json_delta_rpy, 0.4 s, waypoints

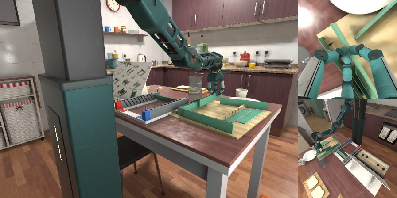R 719 32 73, 21 -1 -98, -86 -48 -18, 0, tips 0 -6 151, 10 6 152, -5 3 151. Base. Camera -252 -448 322, 64 73 -26, 75 -66 -2

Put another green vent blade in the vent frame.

{"arm": {"position": {"x": -43.6, "y": 41.8, "z": 43.0}, "rotation": {"roll": -5.2, "pitch": 0.0, "yaw": 13.2}, "grip": 0.16, "thumb": {"thumb_x": 0.0, "thumb_y": 20.0, "thumb_z": -13.4}, "index": {"index_x": -28.9, "index_y": -16.7, "index_z": -23.1}, "middle": {"middle_x": 26.4, "middle_y": -15.2, "middle_z": -23.3}}}
